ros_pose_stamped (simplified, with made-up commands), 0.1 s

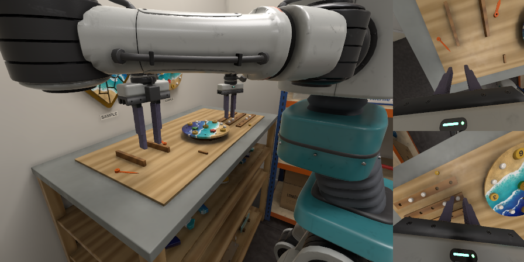R 509 -272 58, 0 0 -100, 40 92 0, 27. L 419 284 121, 0 0 -100, -2 -100 0, 37. Base. Camera -15 566 334, 63 -69 -35, -75 -67 -2
right_pose: {position: {x: 0.5094, y: -0.2721, z: 0.0585}, orientation: {x: -0.202, y: -0.979, z: -0.001, w: 0.000}}
right_gripper: {position: 0.0266}
left_pose: {position: {x: 0.4195, y: 0.2844, z: 0.1211}, orientation: {x: -1.000, y: 0.008, z: -0.001, w: 0.000}}
left_gripper: {position: 0.0370}
base: {forward: 0.0000, left: 0.0000, turn_left: 0.000}

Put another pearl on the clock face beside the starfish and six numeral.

right_pose: {position: {x: 0.5110, y: -0.2748, z: 0.0455}, orientation: {x: -0.189, y: -0.982, z: 0.002, w: -0.001}}
left_pose: {position: {x: 0.4194, y: 0.2846, z: 0.1208}, orientation: {x: -1.000, y: 0.008, z: -0.001, w: 0.000}}
base: {forward: 0.0000, left: -0.0001, turn_left: 0.000}
